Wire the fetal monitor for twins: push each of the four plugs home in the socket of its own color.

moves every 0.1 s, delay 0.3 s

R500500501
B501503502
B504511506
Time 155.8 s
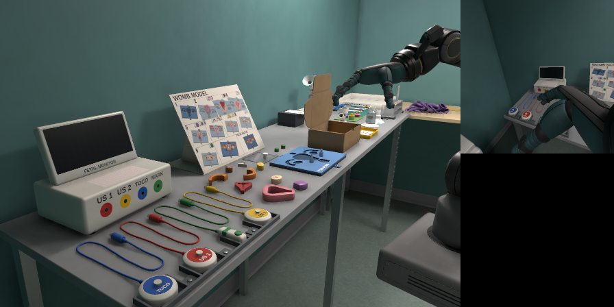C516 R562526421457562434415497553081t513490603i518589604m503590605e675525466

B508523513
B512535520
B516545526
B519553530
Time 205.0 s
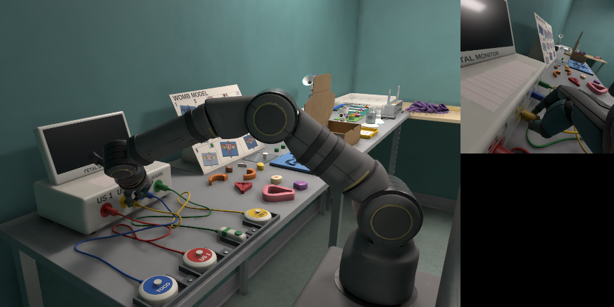C516 R438594456459587528556499583003t508529603i513551605m506538553e517530407

R492501501
R491501501
hold
R492502501
Rt508524488i506471483
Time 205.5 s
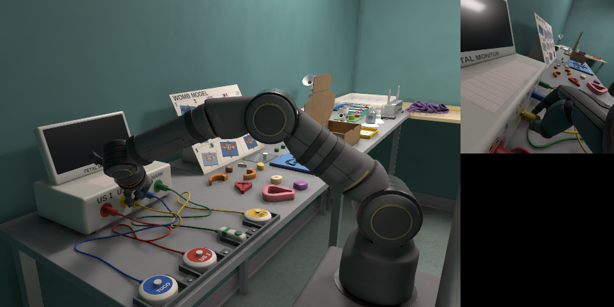C516 R438594457459587529557499582002t507530603i513551605m506538553e516530407

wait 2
R498504500t507518492i505476488
R501502499t506515493i504478489m500500501
R502502499t505509496i503485493m500499502
Rt503496501i500499499m500499503
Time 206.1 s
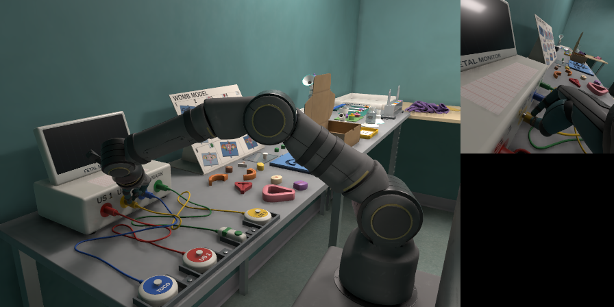C516 R437593457459587529556499583000t509535602i513549605m506538553e516530407

Rt502487502i499509500m500499508
Rt501486503i498511501
Rt500487502i498511501
Rt500495500i499505500
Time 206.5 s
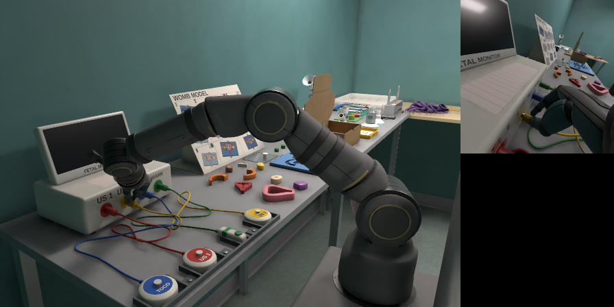C516 R437592456458586528556500583000t512534602i515548605m506537554e517529407

Rt500499500i500501500m500500502
R501500500i500499500
R503501499
R506501498500499500500i500499500
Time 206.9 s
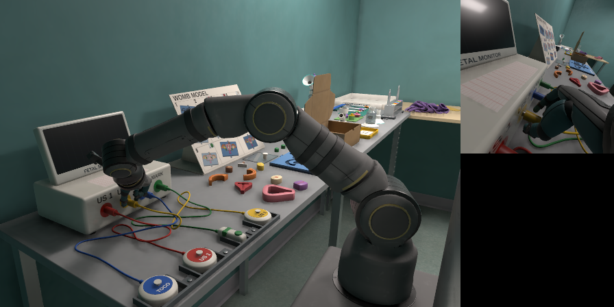C516 R437593456459587528556500583016t513520605i512560605m506537561e517529406

R509502497
R510501497500498500500
R510502497
R509501497
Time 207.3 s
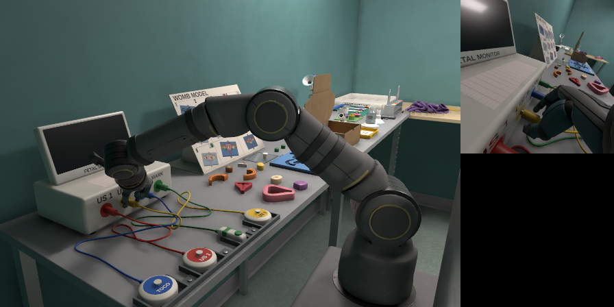C516 R438594456459587528555500583015t513520605i513559605m506536563e517528406

R506501498
hold
hold
Rt500503500i500497500
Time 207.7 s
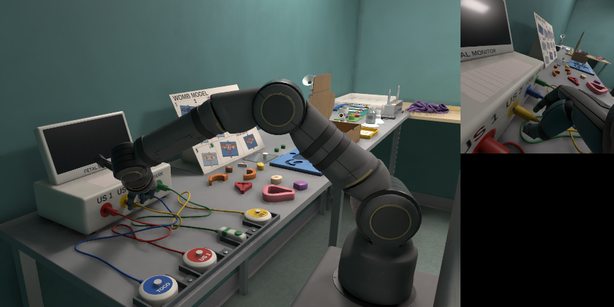C516 R441594454458587527554500584015t513520605i513559605m506536563e520525405

Rt500506500i500495500
Ri500495500
Rt500505500i500495500
Rt500505500i501495500
Rt500505500i501495500
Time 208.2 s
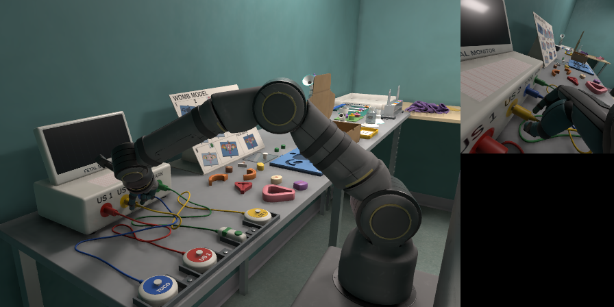C516 R442594454458587527554500584010t513524605i513555605m506536563e520525405

Rt500505500i501495500
Rt500505500i500496500
Rt500503499i500496499m500500499
Rt501507497i501493497m500500497
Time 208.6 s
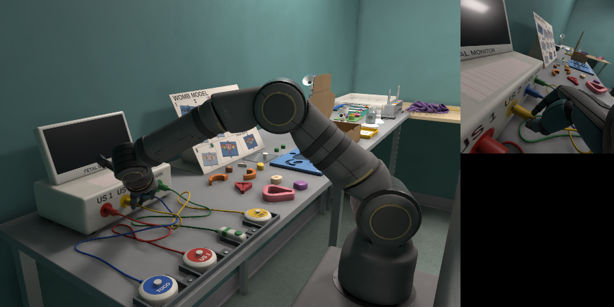C516 R442594454458587527554500584002t513529605i513550606m506537563e520525405

Rt501505498i501494498
Rt501507498i501493498m500500497
Rm500500497
hold
Rm500500497
R500500501
